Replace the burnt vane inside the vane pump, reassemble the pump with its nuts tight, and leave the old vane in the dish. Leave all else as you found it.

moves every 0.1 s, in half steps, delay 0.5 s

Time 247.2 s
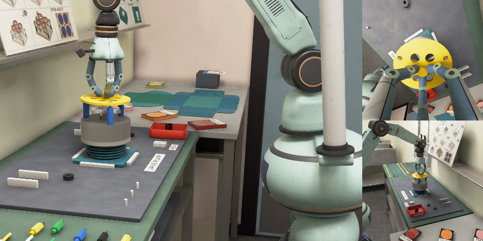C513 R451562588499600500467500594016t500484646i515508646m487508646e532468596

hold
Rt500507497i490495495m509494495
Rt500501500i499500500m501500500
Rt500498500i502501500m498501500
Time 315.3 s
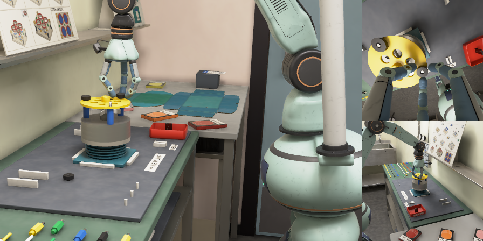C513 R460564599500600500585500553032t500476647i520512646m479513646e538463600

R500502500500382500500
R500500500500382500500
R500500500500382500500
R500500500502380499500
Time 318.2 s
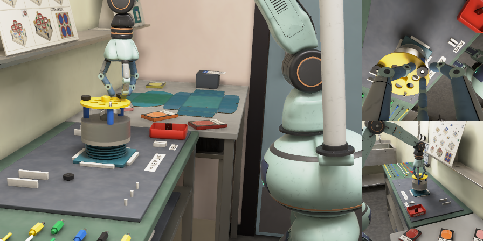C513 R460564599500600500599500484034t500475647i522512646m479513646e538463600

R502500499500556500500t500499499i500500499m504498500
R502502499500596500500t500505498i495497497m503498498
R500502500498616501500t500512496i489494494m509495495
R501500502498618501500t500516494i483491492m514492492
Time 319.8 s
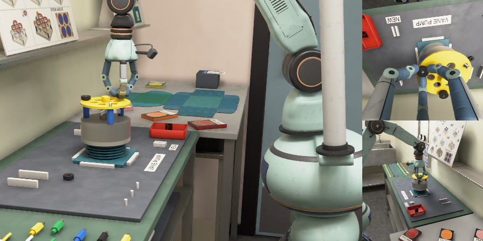C513 R460564599500600500414500448020t500482646i515510646m485510646e538464600

R500500500500620500500
R501500502498620501500i485488491
R501500502498618501500
R502500499500620500500
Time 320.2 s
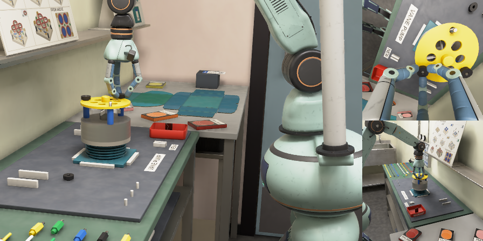C513 R460564599500600500403500524020t500483646i515510646m485510646e538464600

R502500499500620500500
R500500500500620500500
R500500500500620500500
R500500500500618500500
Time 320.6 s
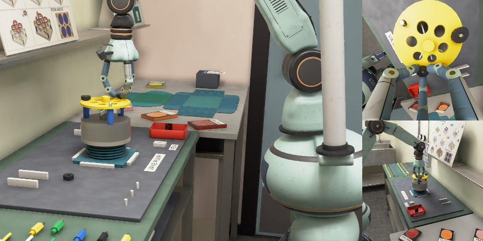C513 R460564599500600499469501595020t500482646i516509646m485509646e538464600

R500500500500620500500
R500500500500612500500
R501500502500570500500
hold
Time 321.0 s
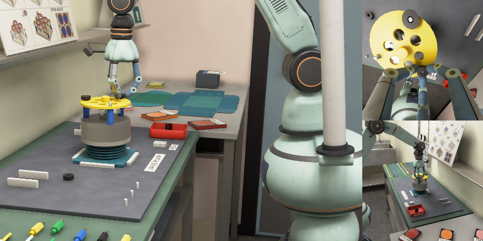C513 R460564599500600500545500589020t500482647i516509646m485509645e538464600

R500500500500504500500t500512495i487490493m510492494
Rt500513494i485489491m512491493
Rt500512495i487490492m510492494
Rt500508497i492493496m506495497
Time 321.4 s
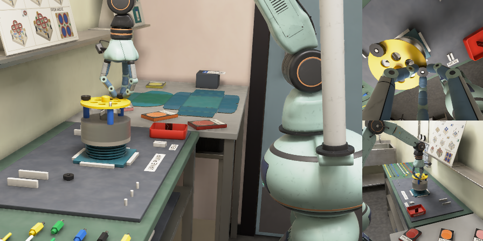C513 R460564599500600500596500527020t500482647i516509646m485509646e538464600

Rt500503499i497498499m502498499
R500500500500498500500t500499500i501501500m499501500
R500500500500490500500t500497500i503502500m498502500
R500500500500478500500t500495500i504502500m496502500
R500500500500440500500t500494499i505503499m494503500
R500500500500402500500t500496500i503502500m496502501
R501500502500384500500
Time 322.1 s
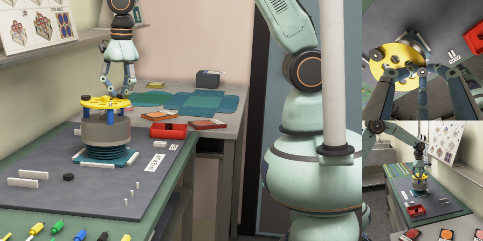C513 R460564599500600500598500522021t500481647i516509647m484509646e538464600

R501500502500382500500
R500500500502382499500
R499500498502382499500
R500500500500380500500
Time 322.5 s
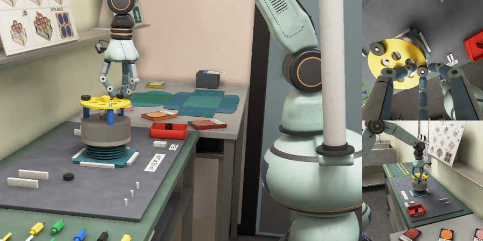C513 R460564599500600500585500553032t500475647i521512646m480512646e538464600

R500500500500382500500
R500500500500380500500
R500500500500380500500
R500500500500380500500
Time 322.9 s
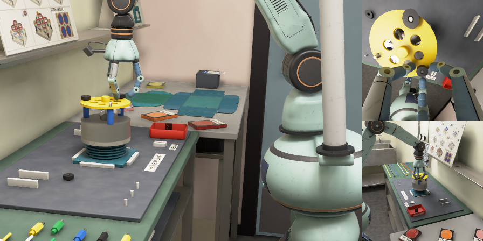C513 R460564599500600500524500597035t500474647i522513647m478513647e538464600

R500500500502382499500
R500500500502380499500
R500500500500382500500
R500500500500382500500
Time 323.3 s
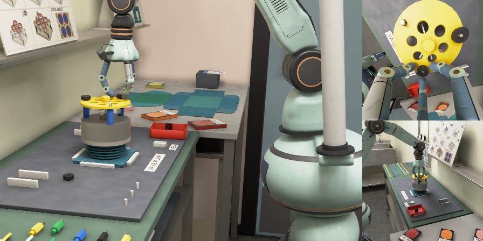C513 R460564599500600500430500571035t500474647i522513647m478513647e538464600

R500500500502380499500
R500500500502380499500
R500500500500382500500
R500500500500382500500
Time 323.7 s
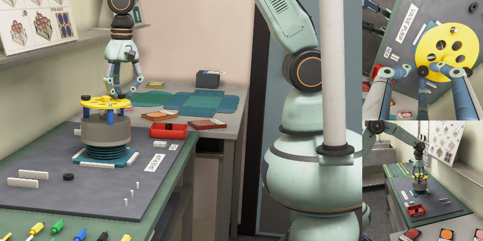C513 R460564599500600500400500501035t500474647i522513647m478513647e538464600

R500500500500382500500
R500500500502382499500
R500500500503382501500
R500500500500380500500
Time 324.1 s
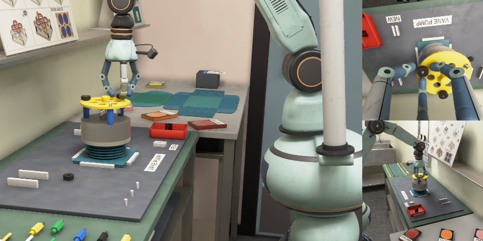C513 R460564599500600500437500422035t500474647i522513647m478513647e538464600

R502500499500382500500
R500500500500382500500
R500500500500390500500
R500500500500430500500
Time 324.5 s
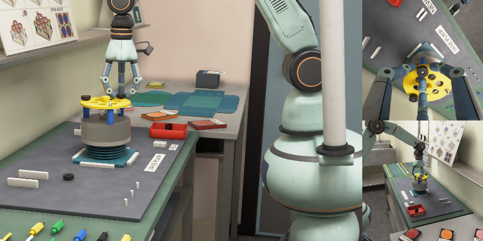C513 R460564599500600500521500402035t500474647i522513647m478513647e538464600

hold
hold
hold
Rt500506500i496497500m505497500
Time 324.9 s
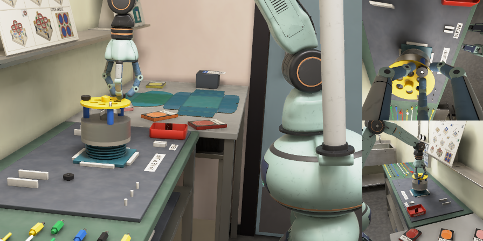C513 R460564599500600500589500455035t500474647i522513647m478513647e538464600

hold
Rt500506500i495497500m505497500
Rt500506500i495498500m505497500
R500500500500506500500t500501500i495498500m505497500
R500500500500518500500i498499500m501499499
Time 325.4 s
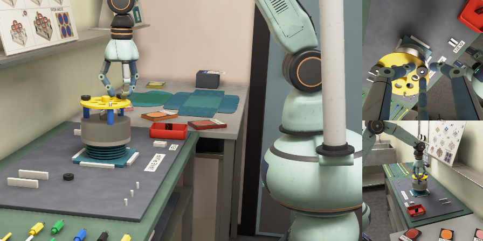C513 R460564599500600500599500485035t500475647i522513647m478513647e538464600

R500502500500556500500t500508496i492495496m509495495
R500502500500596500500t500515493i485492491m516490490
R500502500500614500500t500519491i479489487m521487487
R500500500500620500500
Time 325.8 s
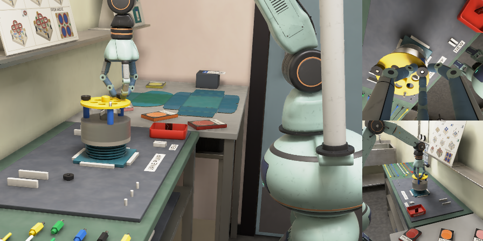C513 R460564599500600500599500484024t500480648i517510647m483510647e538464600

R500500500500622500500
R500500500498620501500
R500500500498618501500
R500500500500620500500
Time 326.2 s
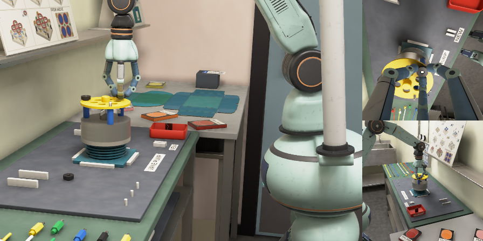C513 R460564599500600500584500446021t500481647i516508647m484510647e538464600

R500500500499620498500
R500500500498618501500
R500500500498620501500
R500500500498620501500
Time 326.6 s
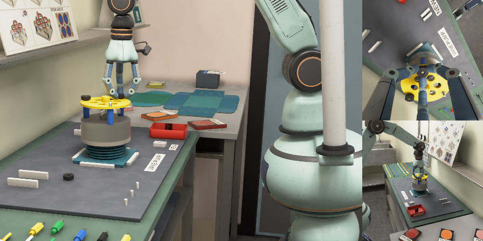C513 R460564599500600500511500401020t500483647i515508646m484509646e538464600

R500500500500618500500
R500500500500614500500
R501500502498590501500
R501500502498566501500
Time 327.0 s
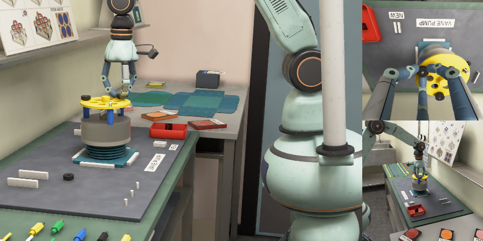C513 R460564599500600500429500430020t500483646i516508646m484509646e538464600

R500500500500554500500
R500500500500552500500
R501500502500550500500t500513494i482492490m517489490
R501500502500550500500
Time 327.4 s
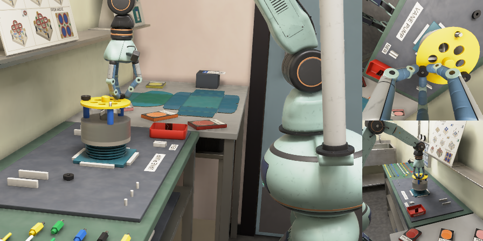C513 R460564599500600500401500511020t500483646i515508646m484510646e538464600

R500500500500550500500t500514493i480492489m518488489
R500500500498550501500t500516492i478490487m520487487
R501500502498550501500
R501500502500550500500
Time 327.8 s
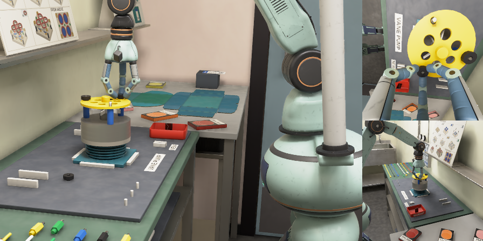C513 R460564599500600500415500553020t500483646i516508646m485510646e538464600

R500500500500550500500m520488488
R500500500500552500500
R501498502500552500500
R503500501500550500500
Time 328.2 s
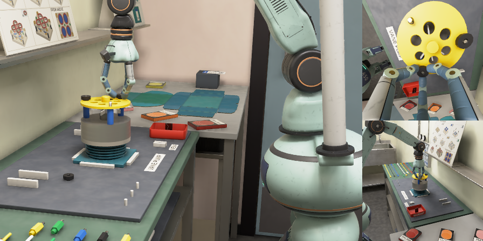C513 R460564599500600500441500581020t500483646i516509646m484509646e538464600

R503500501500548500500
R501498502500550500500
R500500500500550500500
R502500499500550500500
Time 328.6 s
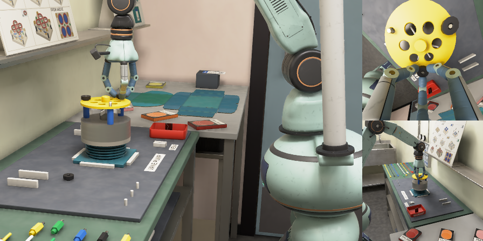C513 R460564599500600500477500597020t500483646i516509646m485509646e538464600

R503500501500550500500
R501500502500550500500
R503498501500550500500
R503498501500550500500
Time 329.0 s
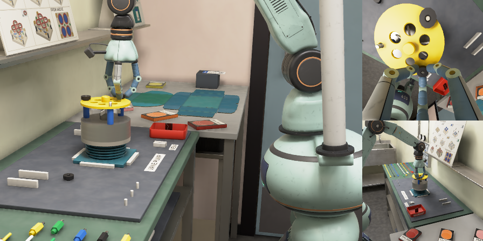C513 R460564599500600500519500598020t500483647i516509646m485509646e538464600

R502500499500552500500
R502500499500550500500
R503498501500550500500
R503498501500550500500
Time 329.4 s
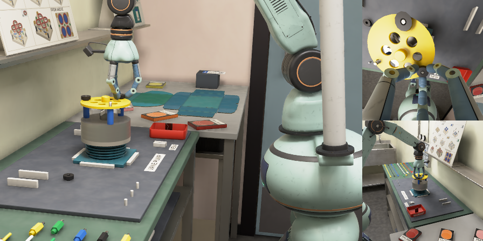C513 R460565599500600500550500586020t500483647i516509646m485509646e538464600

R502500499500550500500
R502500499500546500500
R503498501500530500500
hold
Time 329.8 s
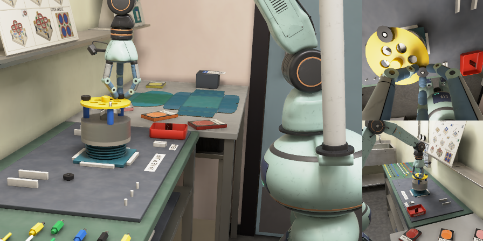C513 R460565599500600500579500561020t500483647i516509646m485509646e538464600

hold
Rt500512494i483493491m516491491
Rt500504499i494498498m506497498
R502500499500498500500t500499500i501500500m499500500
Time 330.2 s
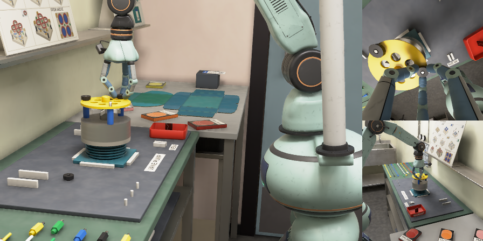C513 R460565599500600500596500528020t500483647i516509646m485509646e538464600

R500500500500496500500t500497500i503502500m497501500
R500500500500490500500t500496499i504503499m496502499
R500500500500478500500t500494499i505504499m495503499
R500500500500442500500i504503500m496502500
R500500500500406500500t500498500
R500500500500392500500
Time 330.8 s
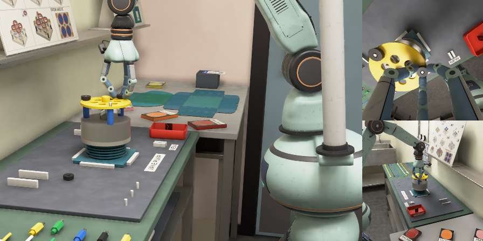C513 R460564599500600500597500524023t500480647i517509647m483510647e538464600

R500500500500390500500
R500500500502388499500
R500500500502386499500
R500500500500390500500
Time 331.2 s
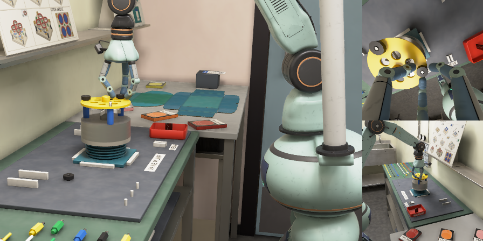C513 R460564599500600500589500545033t500475646i521512646m479512646e538464600

R500500500500390500500
R500500500500388500500
R500500500500388500500
R500500500502386499500
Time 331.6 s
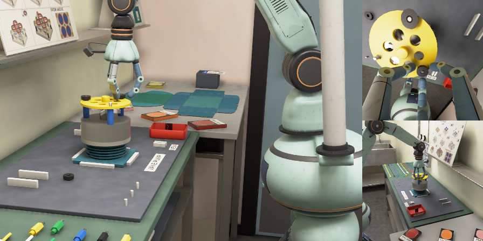C513 R460564599500600500516500599034t500475646i522513646m478512646e538464600

R500498500502388499500
R500500500500388500500
R500500500500394500500
R500500500500434500500
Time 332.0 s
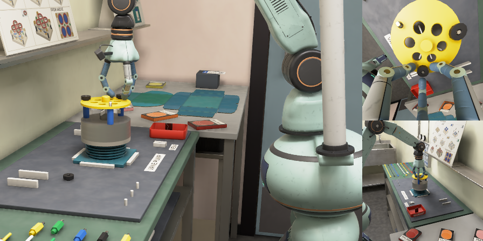C513 R460564599500600500446500584034t500475646i522513646m478512646e538464600

hold
hold
hold
Rt500505500i497498500m504498500
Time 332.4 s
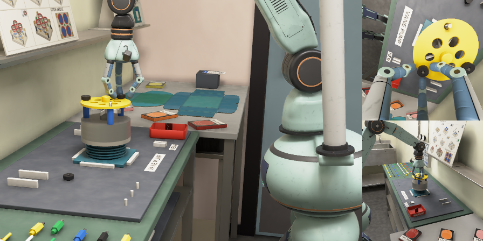C513 R460564599500600500401500515034t500475646i522513646m478512646e538464600

R498500501
Ri496498500m504498500
Rt500505500i496498500m504498500
R500500500500506500500m504498500
R500500500500514500500t500499500i496498500m504498500
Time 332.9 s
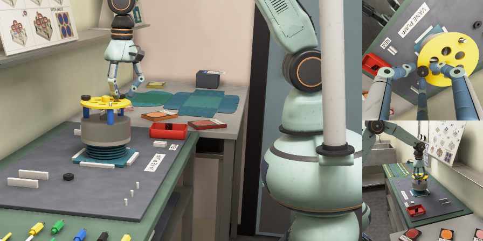C513 R460564599500600500401500486034t500475646i522513646m478512646e538464600

R499500498500528500500t500501500i499500500m501500500
R499502498500542500500t500507497i492495496m508495496
R500502500500548500500t500514494i485492492m514491492
R500500500500550500500i486493493
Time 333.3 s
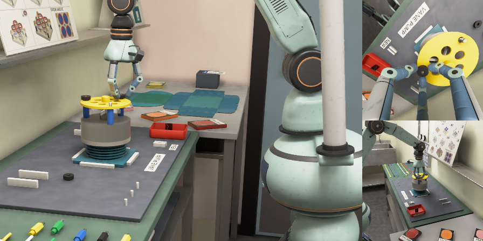C513 R460564599500600500401500486025t500480647i518511646m482510646e538464600

R500500500500552500500
R499500498500552500500m512491493
R499500498500550500500
R500500500500550500500m511490493
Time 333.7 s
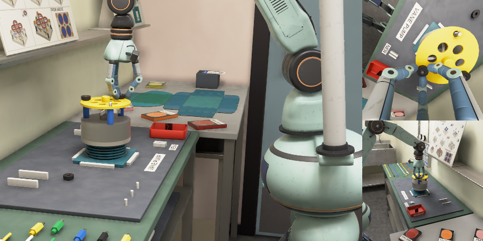C513 R460564599500600500400500506022t500481647i517509646m484510647e538464600

R500500500498550501500t500513494i485492492m513488492
R500500500498552501500t500514493i484492491m514487491
R500500500500550500500t500516492i482491490m515486489
R499500498500550500500t500517492i481492490m516485489
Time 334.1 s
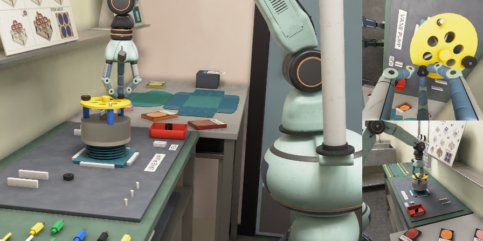C513 R460564599500600500410500543020t500482646i516509646m485510646e538464600

R499498498500552500500i480493490m515484489
R500498500500552500500t500516492m514483489
R498500501500550500500
R498498501500550500500i479494489m513481489
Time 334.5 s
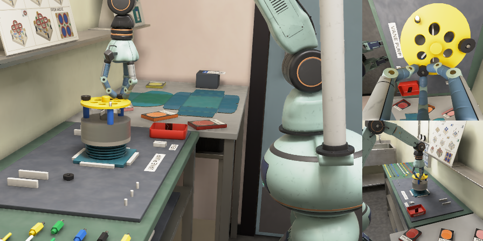C513 R460565599500600500433500574020t500482646i517508646m486510646e538464600

R500498500500552500500
R500500500500550500500i479496490m513480489
R500498500500538500500
R498498501501524502500i478497490m512479489
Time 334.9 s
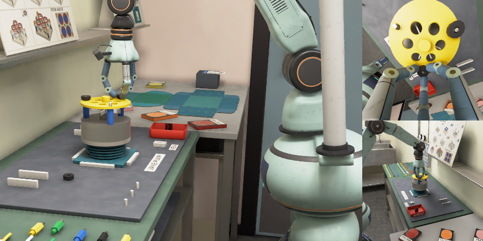C513 R460565599500600500469500595020t500482646i517507646m487511646e538464600

R498498501501518502500
R500498500500518500500i478498489m511478488
R500500500500498500500
Ri478499489m511477488
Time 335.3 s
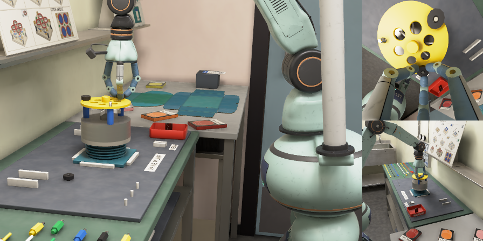C513 R460565599501600500505500600019t500482646i517506646m487511646e538464600

hold
hold
Rt501516492i478499490m511477488
R500500500500504500500
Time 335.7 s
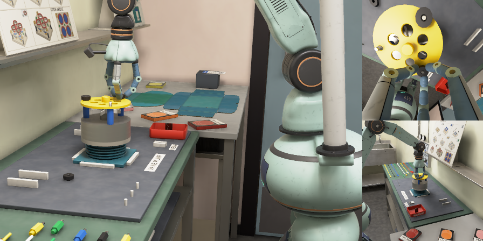C513 R460565599500600500517500599019t500482646i517506646m487512646e538464600

R500498500500518500500
R500498500500532500500t501516492i478500490
R500498500500538500500
R500498500500538500500
R500498500500526500500t501516492i477501490
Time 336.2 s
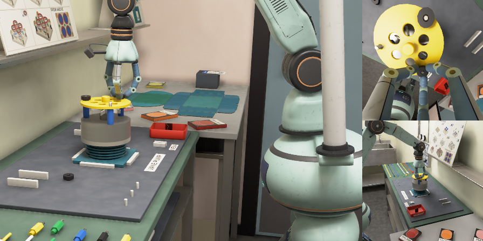C513 R460565599500600500513500599019t500482646i516507645m486511646e538464600

hold
hold
Rt501516492i476502489
hold
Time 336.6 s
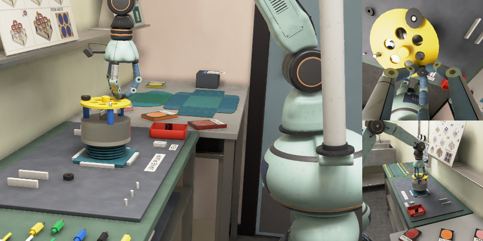C513 R460565599500600500534500594019t500482646i517506645m486511646e538464600

hold
R500496500
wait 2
Rt501512494i482498492m512484491
Rt500504498i494500498m504494498
Rt500499500i501501500m499500500
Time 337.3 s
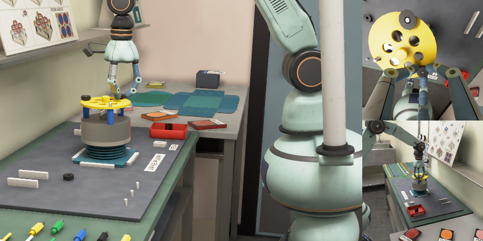C513 R460564599500600500540500592020t500482646i516507646m486511646e538464600

Rt500497500i502502500m496500500
Rt500495500i504504500m494501500
R500498500t500492500i506506500m491501500
R500488500500500500500i504505500
R499474498500496500500t500496500m495500500
R495464491500482500500t500499500i501502501
R491462480500464500500
R479474456500444500500
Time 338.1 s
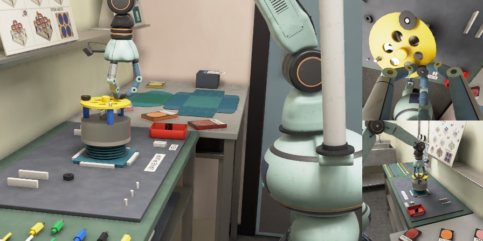C513 R460564599500600500540500591026t500479646i519508646m484513646e538464600

R468490433500426500500
R459500419500418500500
R456502411500416500500
R456502409500418500500
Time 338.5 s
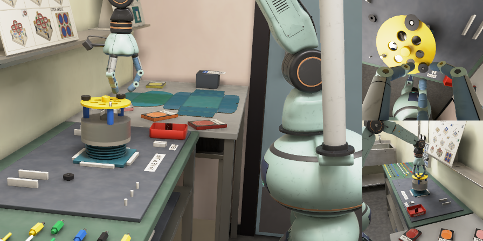C513 R460559598500600500535500594038t500473647i523513646m477514646e540463600

R456504409500418500500
R459506414500418500500
R462510422500416500500
R467520431498418501500
